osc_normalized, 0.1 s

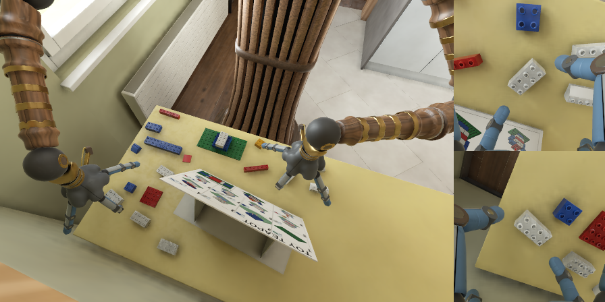R 744 -375 749, 0 0 -100, 30 95 0, 105, tips 0 -62 179, 145 0 158, 0 63 178, -146 0 157. L 435 218 750, 0 0 -100, -88 47 0, 106, tips 0 63 179, 146 0 157, 0 -63 179, -147 0 157. Base. Camera 785 94 1493, -43 -16 -89, -35 94 0

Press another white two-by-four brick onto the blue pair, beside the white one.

[0.000, 0.000, 0.000, 0.000, 0.000, 0.000, -0.08, 0.000, 0.000, 0.000, 0.000, 0.000, 0.000, 0.000, 0.000, 0.000, 0.000, 0.000, 0.000, 0.003, 0.000, -0.048, -0.001, -0.005, 0.004, 0.04, 0.000, -0.034, 0.000, 0.000, 0.000, 0.000, 0.000, 0.034, 0.000, 0.000, 0.000, 0.000, 0.000, 0.000, 0.000]
